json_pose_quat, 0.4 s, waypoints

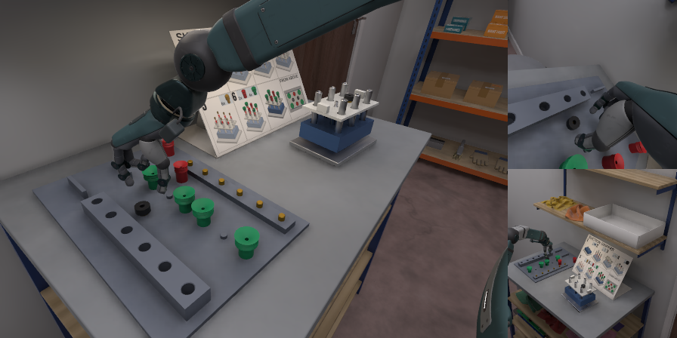R 632 339 69, 0 0 -100, 87 49 0, 30, tips 15 16 124, 15 77 125, 6 44 74. Base. Camera 224 507 365, 57 -62 -54, -71 -70 5
{"arm": {"position": [0.632, 0.339, 0.069], "rotation": [0.001, -0.505, -0.863, 0.002], "gripper": 0.030, "thumb": [0.015, 0.016, 0.124], "index": [0.015, 0.077, 0.125], "middle": [0.006, 0.044, 0.074]}, "base": [0.000, 0.000, 0.000]}

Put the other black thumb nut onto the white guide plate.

{"arm": {"position": [0.632, 0.351, 0.061], "rotation": [0.001, -0.499, -0.867, 0.001], "gripper": 0.029, "middle": [0.006, 0.044, 0.073]}}
